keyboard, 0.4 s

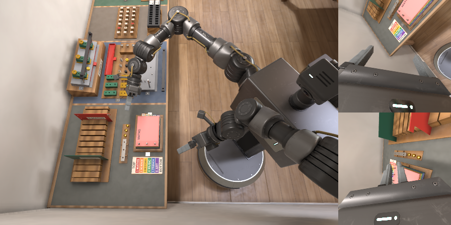R -238 891 400, -30 53 -79, -31 73 61, 15. L 60 778 176, -60 78 -15, 68 61 41, 110. Base. Camera 1063, -3 92 38, 100 3 0

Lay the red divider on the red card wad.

R> a45 r13 s6 i11 e12 j14
